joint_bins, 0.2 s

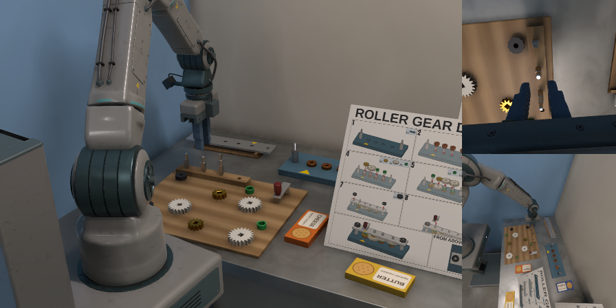R joints -31 38 -11 100 9 43 97, 544 211 107, 1 -1 -100, 99 16 0, 24. Torso joints 596. Base. Camera -539 -693 765, 72 54 -44, 58 -81 -5

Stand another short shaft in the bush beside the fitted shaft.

127 130 128 129 128 125 129 55 128 128 128 128
